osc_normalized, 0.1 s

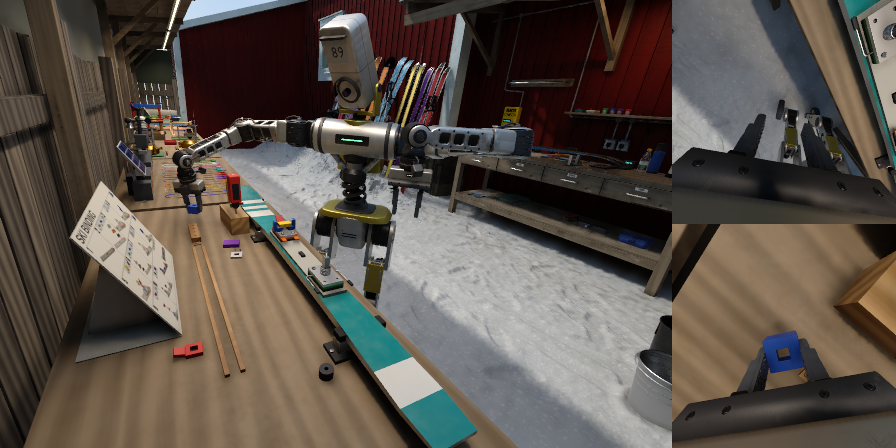R 141 -649 63, -20 -3 -98, -16 99 0, 41. L 322 221 234, 0 0 -100, 1 -100 0, 50. Base. Camera 1209 271 515, -90 -25 -36, -29 95 6

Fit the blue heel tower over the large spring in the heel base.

[0.041, 0.086, 0.144, -0.005, 0.009, 0.102, 0.44, 0.000, 0.000, 0.000, 0.000, 0.000, 0.000, 0.09, 0.000, 0.000, 0.000]
